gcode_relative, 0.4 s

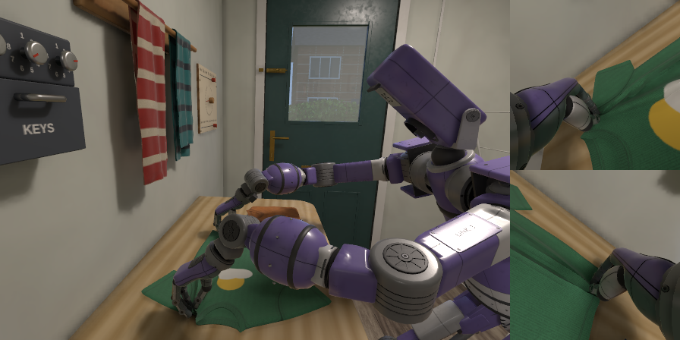R 716 -187 16, 2 0 -100, 100 0 2, 0, tips 16 45 122, 19 57 126, 4 55 125, -12 51 122. L 719 187 16, 2 0 -100, -100 0 -2, 0, tips 15 -45 122, 18 -57 125, 4 -55 124, -12 -51 122. Base. Camera 549 709 449, 7 -97 -21, -100 -7 2

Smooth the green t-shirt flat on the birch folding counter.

T1 G91 G1 X-6.0 Y-1.0 Z8.2
T1 M100 (ring) 0.0 -1.4 0.0
T2 G91 G1 X-6.7 Y0.5 Z8.8 A0.0 B0.0 C0.0 S0.2
T2 M100 (thumb) 0.4 -1.2 -0.3
